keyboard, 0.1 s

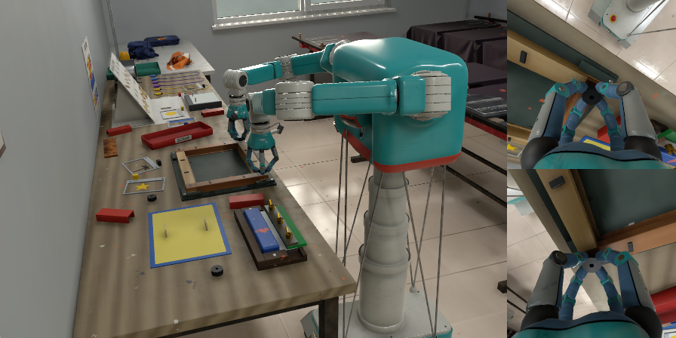R -89 621 1674, 1 100 0, -63 0 78, 20, tips 0 -17 122, 17 0 122, 0 17 123, -17 0 123. L -11 623 1375, -1 100 0, 100 1 0, 21, tips 0 17 122, 17 0 123, 0 -17 122, -17 0 123. Base. Camera 672, -3 41 91, 100 6 0

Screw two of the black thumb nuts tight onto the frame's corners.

R> e13 x15 thumb 0 -4 3 index 6 0 5 middle 0 7 5 ring -6 0 4 L> f1 e13 x15
